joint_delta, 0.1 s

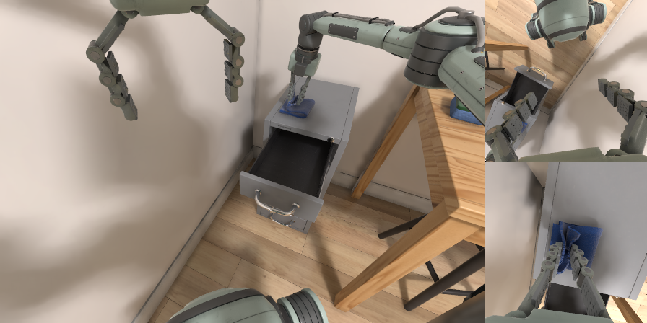R joints 89 39 -96 43 90 -75 -130, 745 -437 666, 18 -6 -98, -71 -69 -9, 18. L joints 140 14 -110 103 -43 77 -105, 406 -39 900, 0 0 -100, 0 100 0, 116. Torso joints 186. Camera 145 -27 1049, 67 -23 -71, -33 -94 0

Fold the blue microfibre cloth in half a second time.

R501500500500500499500512
